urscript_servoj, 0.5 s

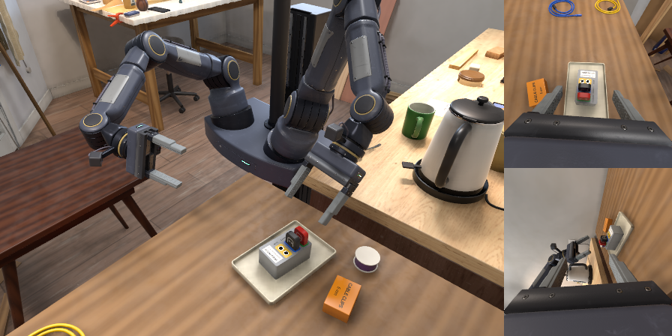R joints -18 67 13 51 56 72 154, 527 229 175, -33 93 -12, 23 -4 -97, 75. L joints 44 -5 -8 110 38 43 -87, 380 473 138, 68 -8 -72, -11 -99 0, 90. Torso joints 463. Camera 840 798 641, -55 -59 -60, -73 68 0
servoj([-0.3084, 1.1733, 0.2339, 0.8889, 0.9724, 1.2642, 2.6798]) # right
rq_move(82) # right
servoj([0.7637, -0.0950, -0.1360, 1.9268, 0.6582, 0.7527, -1.5159]) # left
rq_move(46) # left
set_torso([0.463])

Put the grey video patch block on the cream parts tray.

servoj([-0.3083, 1.1728, 0.2339, 0.8899, 0.9726, 1.2635, 2.6794]) # right
servoj([0.7634, -0.1059, -0.1357, 1.9227, 0.6533, 0.7610, -1.5096]) # left
